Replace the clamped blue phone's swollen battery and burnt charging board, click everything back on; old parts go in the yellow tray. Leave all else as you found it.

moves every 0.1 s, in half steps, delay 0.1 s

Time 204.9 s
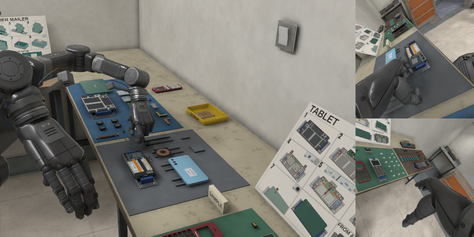C525 R450598380500600500581500442096t515488623i521606624m504606625r487607622l472604602e383584341 L463653531486599494461500592027t517482607i516422608m506456566r490458559l478459554e402600603

L502496401496502499500
L500508426
L500518453499502499500
L499514480
L500504494499500499500
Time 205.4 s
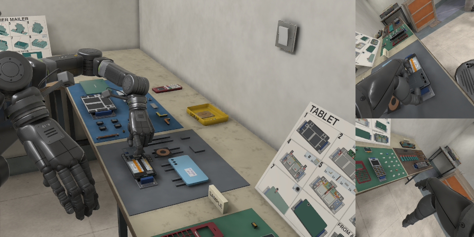C525 R451599380500600500581500442096t515488623i521606624m504606625r487607622l472604602e383584341 L464653510486599493463502593027t517482607i516422608m506456566r490458559l478459554e414602596

hold
hold
hold
L497506500497502500500
L499512501496504502500
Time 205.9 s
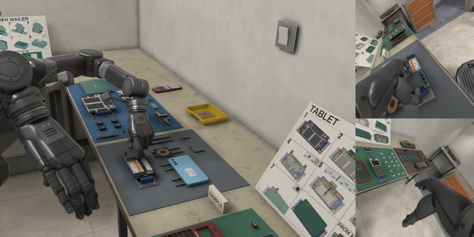C525 R450598380500600500581500442096t515488623i521606624m504606625r487607622l472604602e383584341 L464654509487599492463503593027t517482607i516422608m506456566r490458559l478459554e414603596

L499510501
hold
hold
hold
Lt499498500i500504499m500500502r500501502l501500501
Lt499502501i500500501m500500505r500500502l500500502
